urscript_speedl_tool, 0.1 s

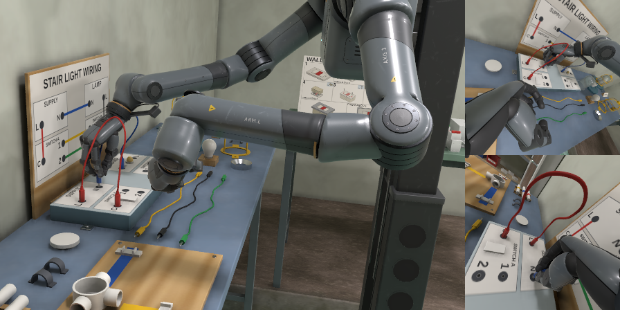R -293 433 1200, -4 100 0, -64 -2 -77, 0, tips 16 38 123, 24 52 124, 6 57 125, -14 43 56. L -74 362 1025, 48 41 77, 84 -45 -29, 11, tips 17 -28 107, 26 -66 109, 6 -44 75, -13 -40 67. Base. Camera 1366, 2 30 95, 100 -6 0

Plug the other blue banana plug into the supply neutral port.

speedl(in_tool([0.000, 0.000, 0.000, 0.00, 0.00, 0.00]), a=5) # right
rq_move(255) # right
set_thumb([0.000, 0.000, 0.000]) # right
set_index([0.000, 0.000, 0.000]) # right
set_middle([0.000, 0.000, 0.000]) # right
set_ring([0.000, 0.000, 0.000]) # right
speedl(in_tool([0.000, 0.000, 0.000, 0.00, 0.00, 0.00]), a=5) # left
rq_move(226) # left
set_thumb([0.000, 0.000, 0.000]) # left
set_index([0.000, 0.000, 0.000]) # left
set_middle([0.000, 0.000, 0.000]) # left
set_ring([0.000, 0.000, 0.000]) # left
set_base([0.000, 0.000, 0.00])
